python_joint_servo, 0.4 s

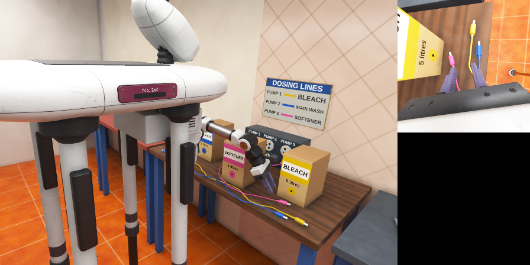R joints -58 96 94 140 103 54 -13, 603 -170 96, 26 -47 -85, -95 -29 -13, 34. Torso joints 674. Base. Camera -277 -638 624, 65 70 -30, 74 -67 5
arm.servo_j([-1.005, 1.671, 1.639, 2.446, 1.804, 0.934, -0.221])
arm.gripper.move(0.034)
torso.move(0.674)
base.move(0.000, 0.000, 0.000)

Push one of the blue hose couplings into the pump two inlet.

arm.servo_j([-0.947, 1.569, 1.747, 2.372, 1.680, 0.844, 0.047])
